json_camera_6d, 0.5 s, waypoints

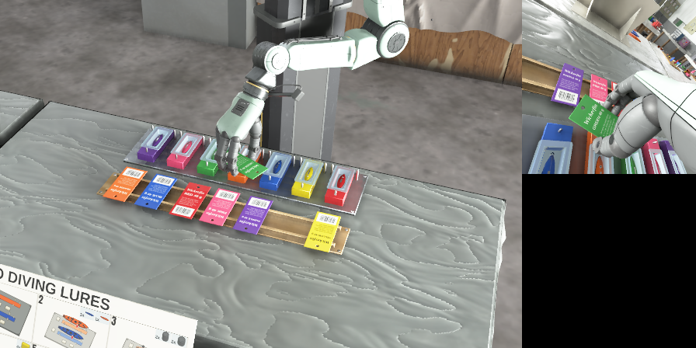R -50 -31 1706, -4 80 60, -65 44 -63, 55, tips 20 17 149, 31 92 150, 8 91 150, -14 48 75. Base. Camera 1113, 2 -78 -62
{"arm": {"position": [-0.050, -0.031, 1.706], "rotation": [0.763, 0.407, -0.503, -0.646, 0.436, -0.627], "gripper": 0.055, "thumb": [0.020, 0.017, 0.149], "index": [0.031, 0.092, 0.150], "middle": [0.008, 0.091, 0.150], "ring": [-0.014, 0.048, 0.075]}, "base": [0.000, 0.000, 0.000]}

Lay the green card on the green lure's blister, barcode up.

{"arm": {"position": [-0.087, -0.061, 1.743], "rotation": [0.250, 0.608, -0.754, -0.967, 0.114, -0.229], "gripper": 0.041, "thumb": [0.020, 0.020, 0.149], "index": [0.031, 0.090, 0.150], "middle": [0.008, 0.089, 0.150], "ring": [-0.014, 0.048, 0.075]}, "base": [0.000, 0.000, 0.000]}
